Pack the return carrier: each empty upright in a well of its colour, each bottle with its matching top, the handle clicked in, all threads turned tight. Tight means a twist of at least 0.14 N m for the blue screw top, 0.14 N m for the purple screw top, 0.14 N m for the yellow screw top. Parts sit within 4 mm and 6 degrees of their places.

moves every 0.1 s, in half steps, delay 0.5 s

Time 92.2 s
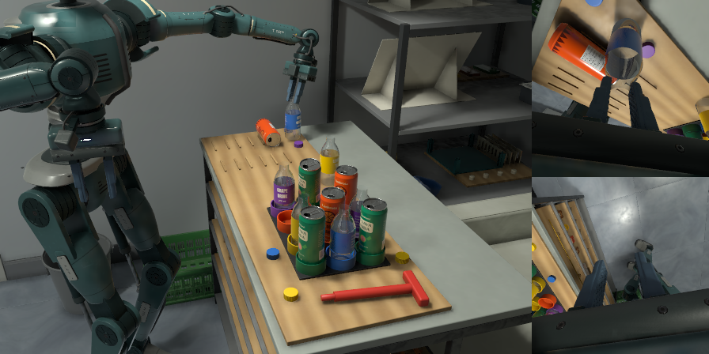C528 R429615441501600500403501476036e355574437 L521653676477594475571499430023e462587675

L527442376500460500500
L527440376500460500500
L527442376500460500500
L527442376498460501500
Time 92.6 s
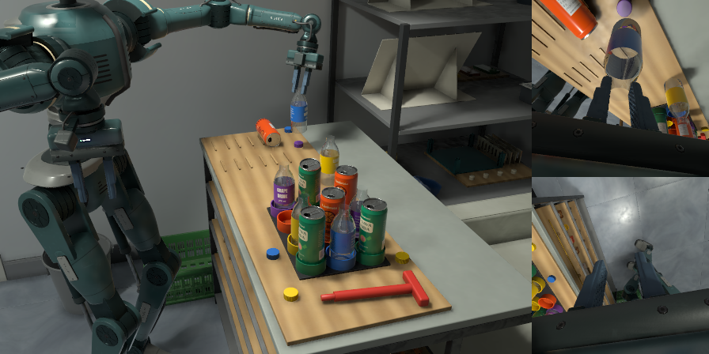C528 R429615441501600500403501476036e355575437 L525639653483594471586499448023e460580677

L526444378498460501500e536470449
L527452376500460500500e537468441
L527466371500458500500e538472432
L528486369500458500500
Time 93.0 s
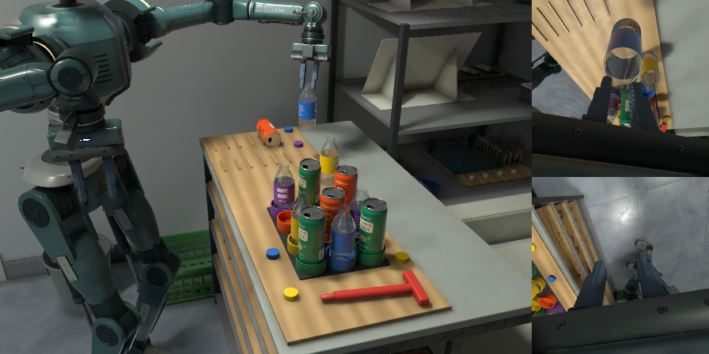C528 R429615441501600500403501476036e355575437 L531627628492594467597499474023e464577673

L531502370499458498500
L528516369499458498500
L528520373500458500500
L524520390500464500500
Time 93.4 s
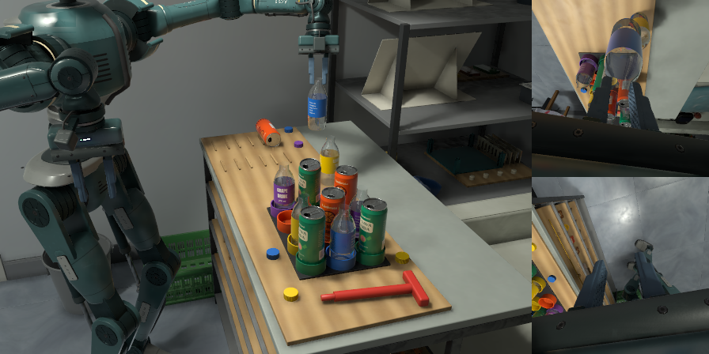C528 R429615441501600500403501476036e355574437 L536616601501594466600500502023e471571662

L519516415499472498500
L510510455499484498500
L505502485
hold
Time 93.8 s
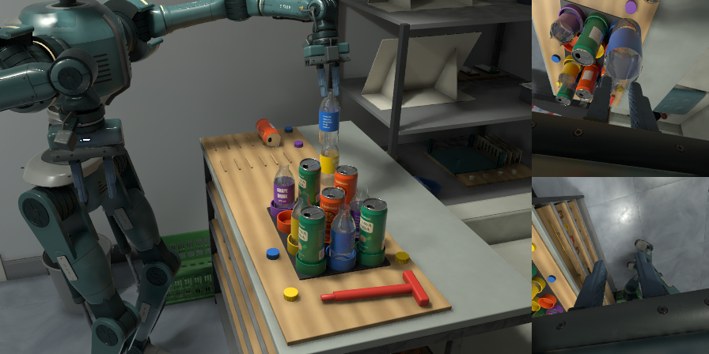C528 R429615441501600500403501476036e355575437 L542616574511594467595500532023e479568645

hold
hold
hold
hold
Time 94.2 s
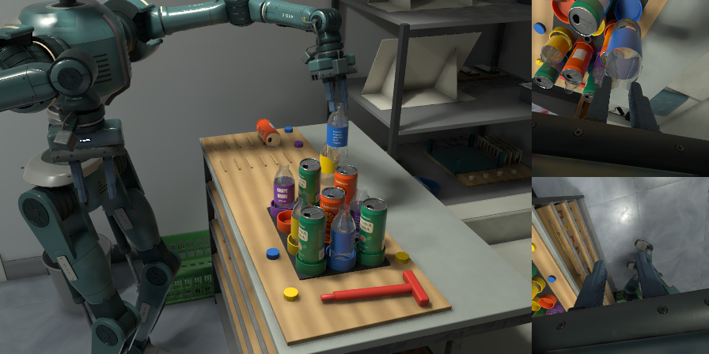C528 R429615441501600500403501476036e355575437 L545619559517594470588500547023e482569629

L501500502
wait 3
L498538501498498501500
L497576499
L499600498
L501598497499502498500
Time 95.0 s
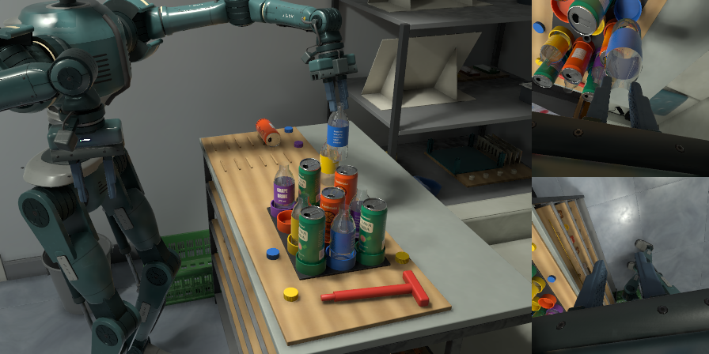C528 R429615441501600500403501476036e355575437 L545619559517594470588500547023e482569629

L500592500
L498580501
L498566501
L500558500
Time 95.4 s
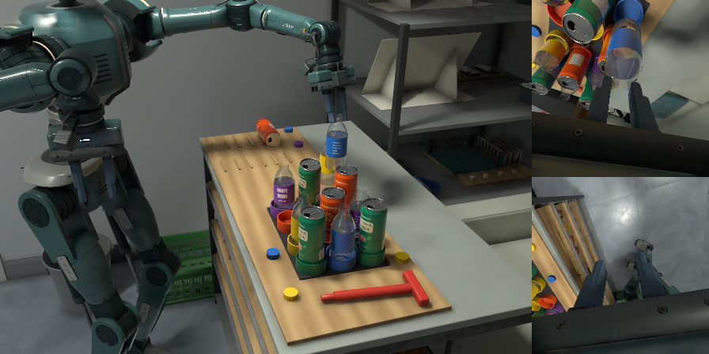C528 R429615441501600500403501476036e355575437 L545629559517594469588500548023e483573629

L502544499
L500532500
L500516500
hold
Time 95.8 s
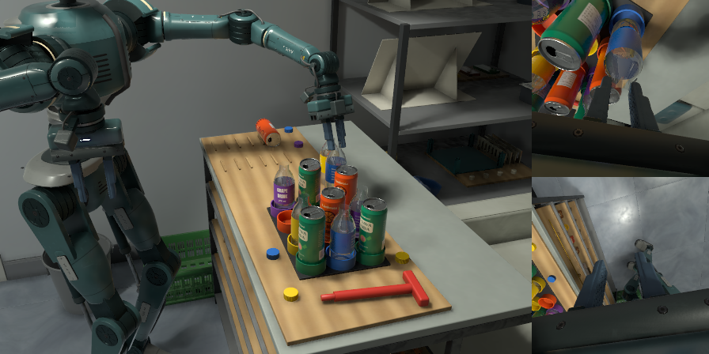C528 R429615441501600500403501476036e355575437 L545647559517593469588500547023e483582628

hold
hold
L498504501500500500513
hold
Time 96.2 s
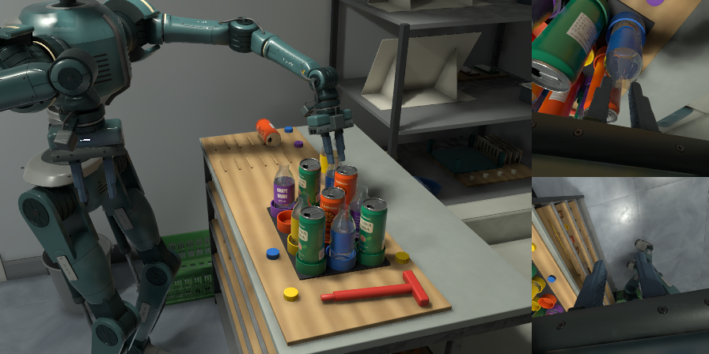C528 R429615441501600500403501476036e355575437 L545656559517593468588500548023e483587627

hold
hold
hold
hold
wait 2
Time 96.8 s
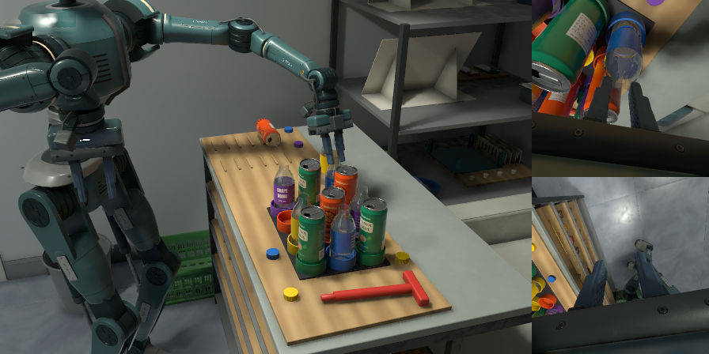C528 R429615441501600500403501476036e355575437 L545656559518593468588500547023e483587627

L498482507503500501500e501480504
L493454520508500503500
L480444548514502508534
L464460585525504514500
L454484612533506517500
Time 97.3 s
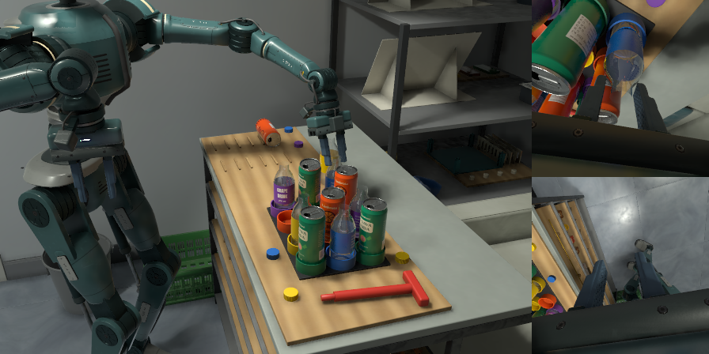C528 R429615441501600500403501476036e355575437 L545656559517593468588500547036e483587627

L450498625537508518500
L449510627538508520500
L449516627540508519500
L448528625540506519500
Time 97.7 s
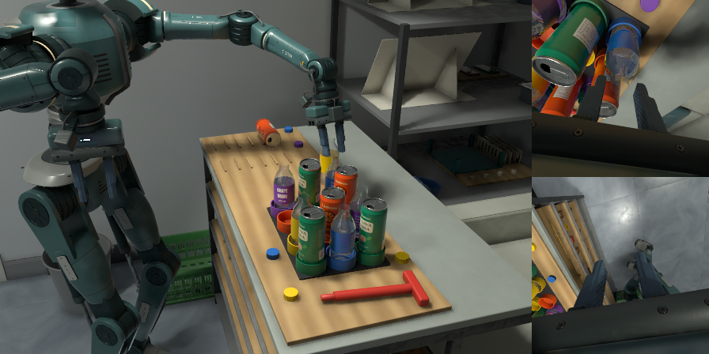C528 R429615441501600500403501476036e355574437 L543649563515595473588499547036e483581630

L450536625537506518500
L449542623537506518500
L451544622538508515500e489502528
L452542620538508515500
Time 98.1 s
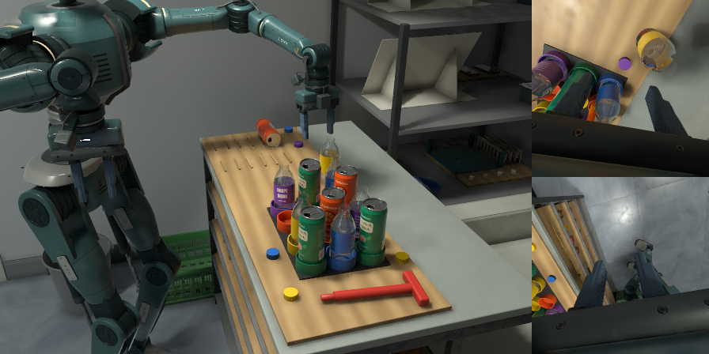C528 R429615441501600500403501476036e355574437 L533647588503600497590499543070e481576642

L454540619538506515500
Re498500501 L451542618538506515500e484532532
L452540620537506513500
L455538616537508511500e481536533
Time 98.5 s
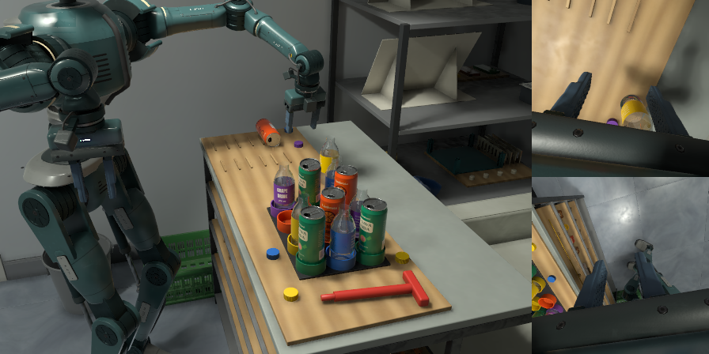C528 R429615441501600500403501476036e355574437 L523654614491597523592500538070e478576651

L457538615537508511500e484538525
L460538601532506511500
L468534583527504509500e486532514
L478524554519504505500e487530511
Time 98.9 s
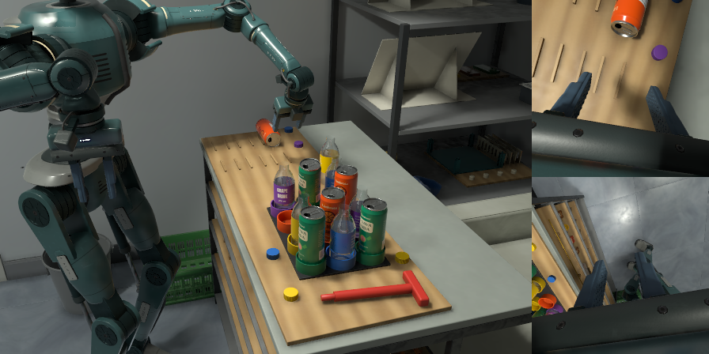C528 R429615441501600500403501476036e355574437 L513663639483585549594500534070e475579656

L490512523
hold
hold
hold
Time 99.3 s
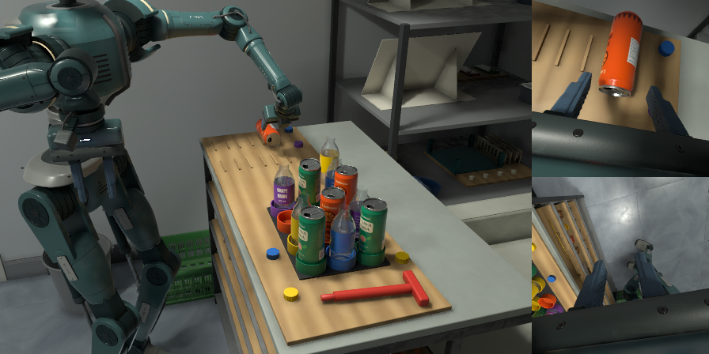C528 R429615441501600500403501476036e355574437 L504672662479569570596500529070e472586662

hold
L503530501
L503556501500498500500
L501562502
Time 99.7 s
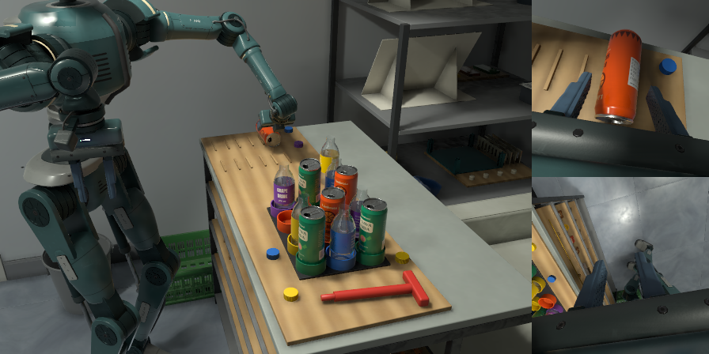C528 R429615441501600500403501476036e355574437 L501675669479562576596500527070e470590663

L502546499500500500497
L500526500500500500496
L499508498499500498497
hold
L500500500498500501497
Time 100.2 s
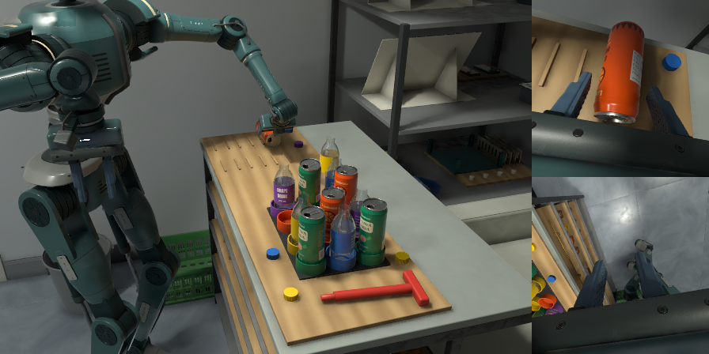C528 R429615441501600500403501476036e355574437 L501681669478562576596500528070e471594661

hold
L500500500500500500497
L500500500
L500500500500500500497
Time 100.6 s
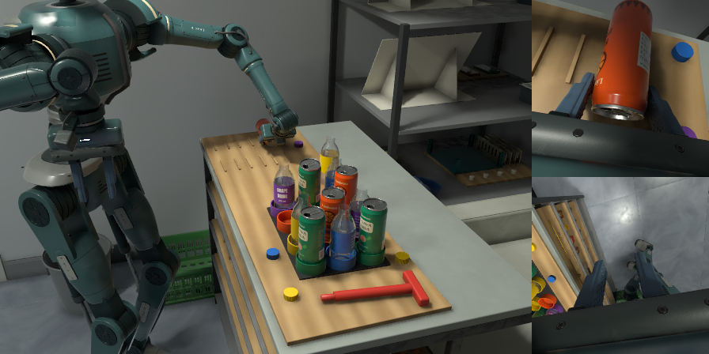C528 R429615441501600500403501476036e355574437 L501687669478562576596500528064e472598657

hold
L500494496
L501470476493498498500
L504442449483494494500
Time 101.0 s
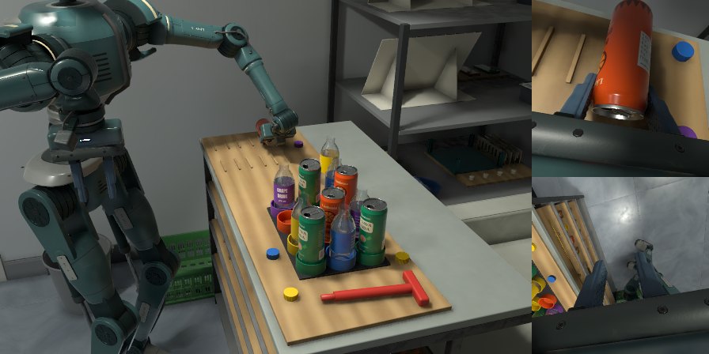C528 R429615441501600500403501476036e355574437 L502687669478562575596500528058e472598658

L508430415473492491500
L509432391468490489500
L510436376463488487500
L511436373462486485500
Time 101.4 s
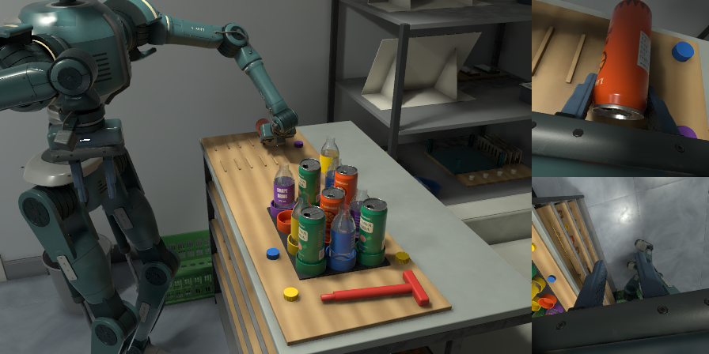C528 R429615441501600500403501476036e355574437 L502687669478562575596500528057e472598658

L512438375462486485500e507466495
L513436375462486485500e509468490
L513436375464488484500
L513434373463488482500
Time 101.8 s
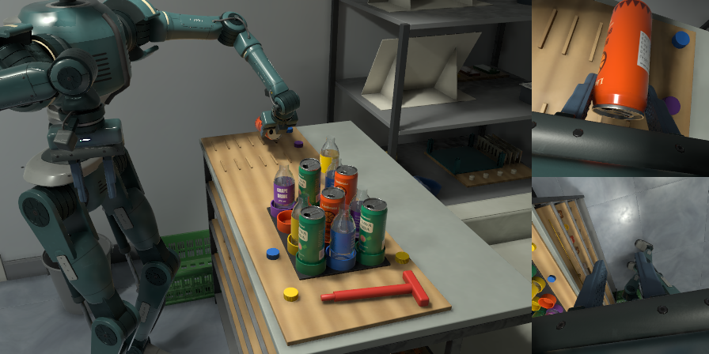C528 R429615441501600500403501476036e355574437 L503674653479575562594500533057e471589662

L513434373463488482500
L515434374463486482500
L516434376464486480500
L516432376464488480500
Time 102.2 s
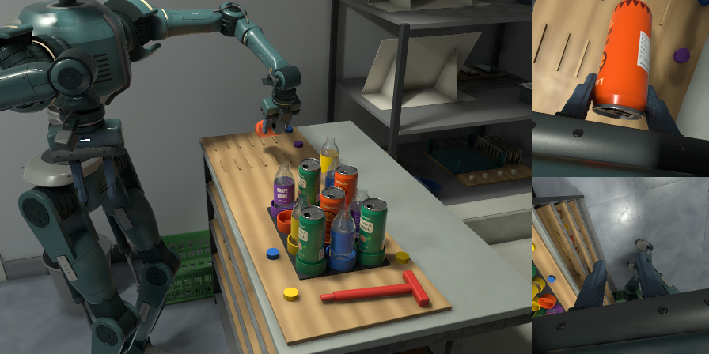C528 R429615441501600500403501476036e355574437 L505660627484591537591499542057e472582662

L516430376465488477500
L517430373465488477500
L516430376467488476500e517478455
L516432376466488474500e516478453
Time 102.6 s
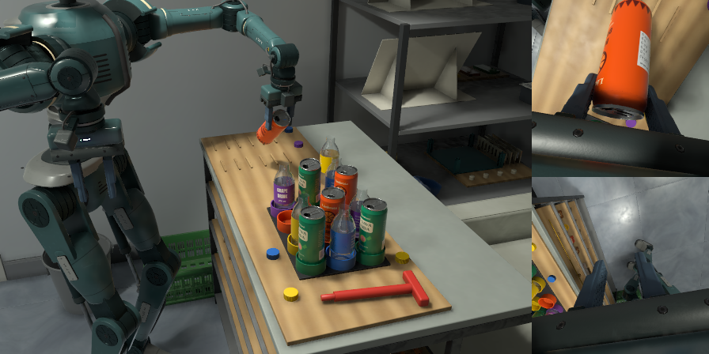C528 R429615441501600500403501476036e355574437 L508646601494599511587500550057e474579659

L518444371466486473500e517484444
L518466369466486473500
L517508384469488476500
L514544404474492478500
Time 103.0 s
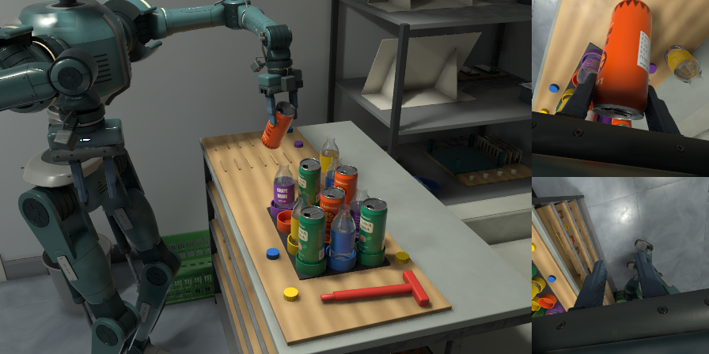C528 R429615441501600500403501476036e355574437 L511631574510599486582500558057e477576652

L511568434483494483500
L506570459489496489500
L502548484
L501520497
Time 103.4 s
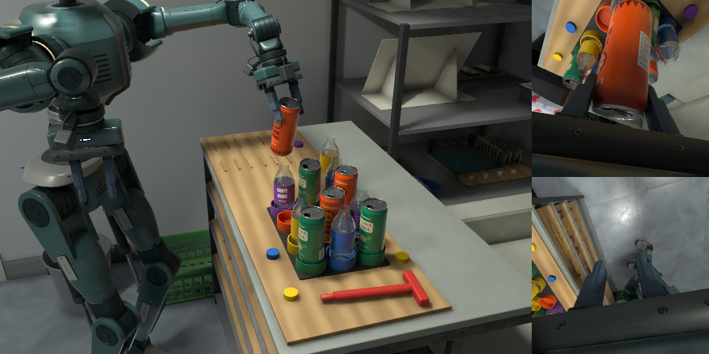C528 R429615441501600500403501476036e355574437 L515620548530589465576500565057e481572640

hold
L501502502
hold
hold
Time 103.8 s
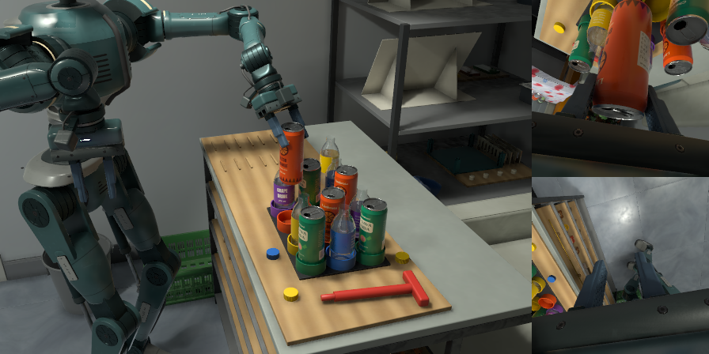C528 R429615441501600500403501476036e355574437 L517631532542579455572500569057e483581631

L498540501
L497580499
L498600501e496548491
L498588501e496542489
L498576501e495538491
